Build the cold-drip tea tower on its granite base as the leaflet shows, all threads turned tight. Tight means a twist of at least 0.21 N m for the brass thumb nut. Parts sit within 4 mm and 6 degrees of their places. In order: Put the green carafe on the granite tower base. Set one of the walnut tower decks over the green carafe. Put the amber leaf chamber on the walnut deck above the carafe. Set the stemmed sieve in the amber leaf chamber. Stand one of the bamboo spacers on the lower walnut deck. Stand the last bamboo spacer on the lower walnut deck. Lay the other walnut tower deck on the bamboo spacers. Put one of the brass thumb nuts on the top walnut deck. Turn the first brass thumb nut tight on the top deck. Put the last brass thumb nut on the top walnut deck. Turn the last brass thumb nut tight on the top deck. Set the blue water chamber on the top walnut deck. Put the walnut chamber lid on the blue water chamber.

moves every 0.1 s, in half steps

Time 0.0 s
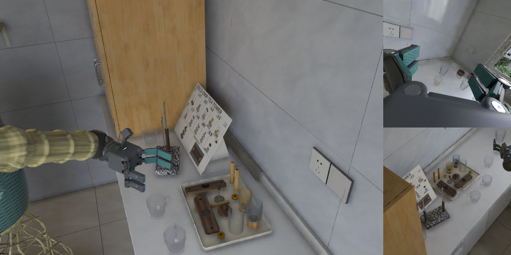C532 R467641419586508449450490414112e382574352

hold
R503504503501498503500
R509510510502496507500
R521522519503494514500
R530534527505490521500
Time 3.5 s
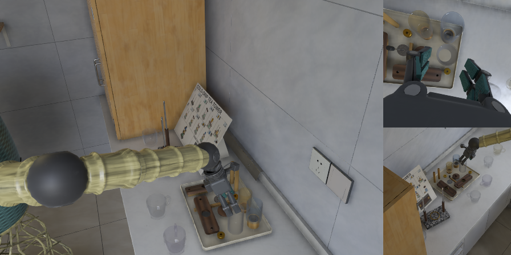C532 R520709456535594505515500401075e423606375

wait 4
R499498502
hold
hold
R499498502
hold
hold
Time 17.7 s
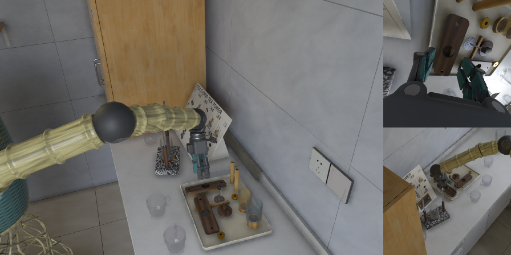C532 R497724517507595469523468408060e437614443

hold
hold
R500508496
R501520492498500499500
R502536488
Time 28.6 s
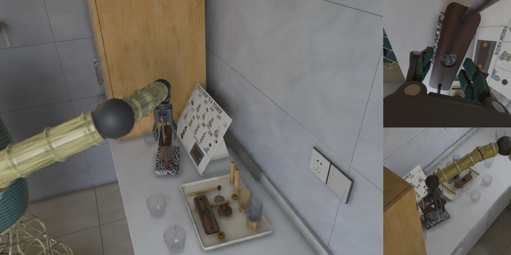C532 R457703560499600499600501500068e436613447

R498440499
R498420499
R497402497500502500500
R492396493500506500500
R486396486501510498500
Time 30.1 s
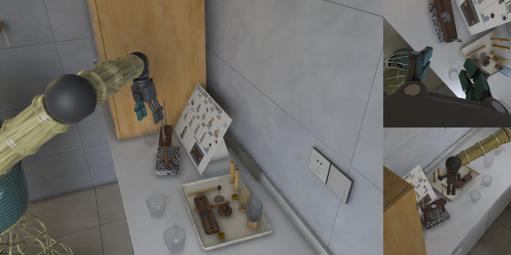C532 R447666534511599501583492444071e421583418

R539526461503534493500
R545528462503534493500
R551532462503536493500
R557534464503536493500
R561534465503534493500
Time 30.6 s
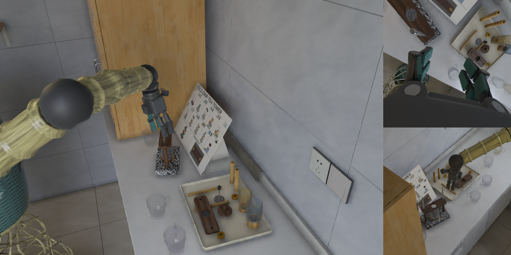C532 R461674523517599499558489420071e421583412

R562534466503534493500
R567534466503536493500
R567534466503534493500
R569534466501534492500
R566534468501536492500
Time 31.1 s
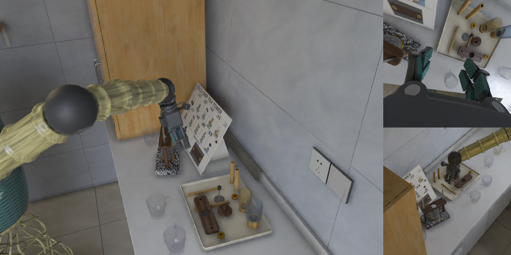C532 R479684514522597495528489405071e423587412

R566534468503536493500
R567536466503534493500
R567536466503534493500
R567534466503534493500
R566534468504534491500
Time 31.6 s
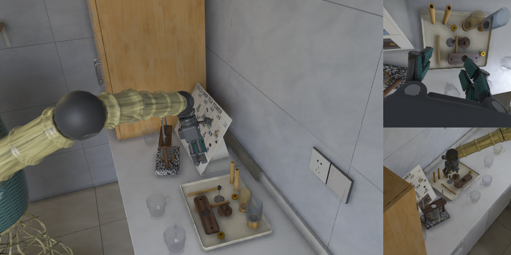C532 R498694504525596490494491401071e427592414

R566534468504536491500
R566534468503536493500
R567536466501534492500
R566536468501534492500
R566536468503536493500
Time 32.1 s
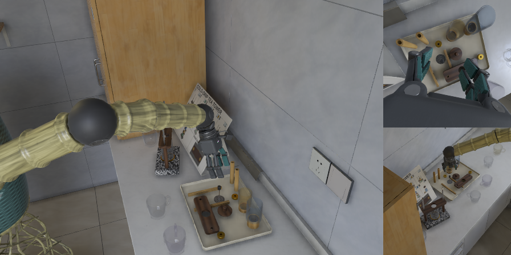C532 R516704494527595483461494408071e432600419

R566534468503534493500
R562532468503532493500
R553528473503528493500
R540520481502520494500
R524512488500514496500
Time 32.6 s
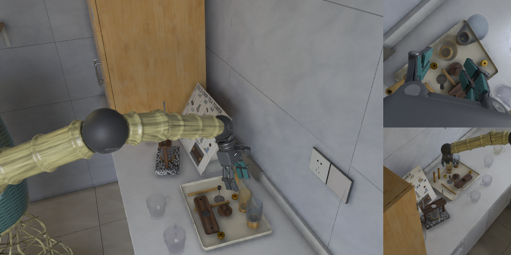C532 R532712487527594478437500423071e436609424

R511504494
R503502499501502498500
hold
hold
R499498502
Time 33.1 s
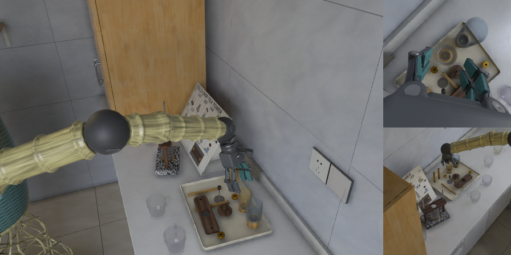C532 R533713486527593477434501425071e436610425

hold
hold
R499498504
hold
hold
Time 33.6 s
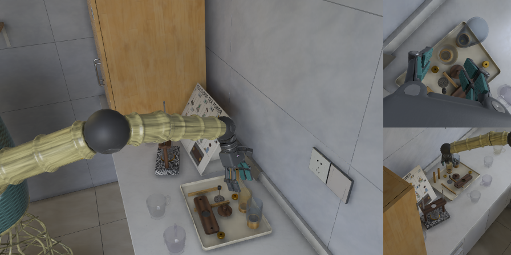C532 R533713486527593477434501425071e436610425

hold
R503510497
R508524495
R513542490
R518554488
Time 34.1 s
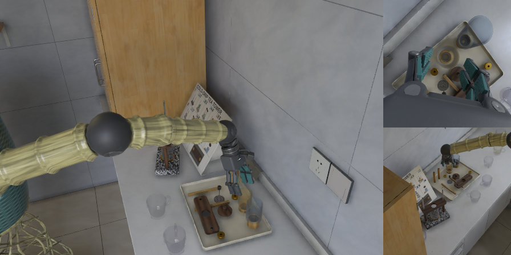C532 R535716485527593477434501425071e437614426

R516554487
R513544488
R508534490
R507522494
R503510499
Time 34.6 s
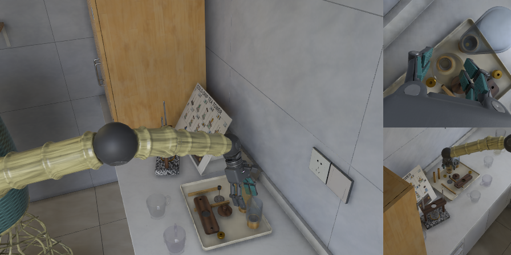C532 R539729482527593477434500425071e440622426

hold
hold
R500498500498500499476
hold
hold
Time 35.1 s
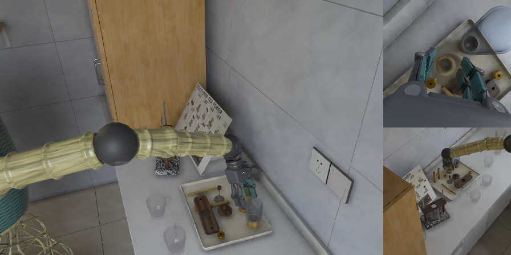C532 R539730482527593476434500425058e440622427

hold
hold
R498500499500500500493
R498500499500500500504
hold
